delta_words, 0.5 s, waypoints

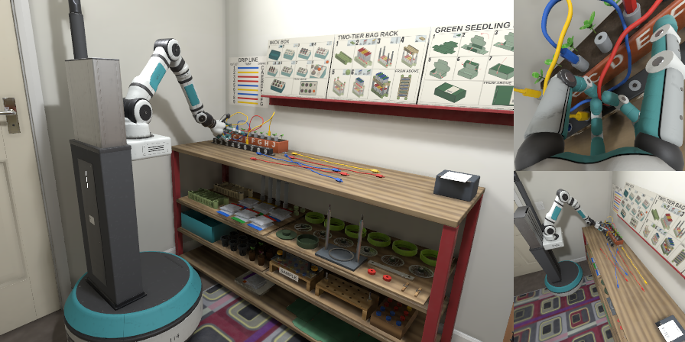R -155 333 1979, 63 54 56, -40 84 -36, 5, tips 0 -12 132, 102 -33 138, 11 3 127, -8 2 126, -98 -32 141. Base. Camera 1173, 1 27 96, 100 -2 0

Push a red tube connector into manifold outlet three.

R right 1 up 6 tipaway 0 open 40t500484501i511497491m507522506r489524507l485495489 B500500500
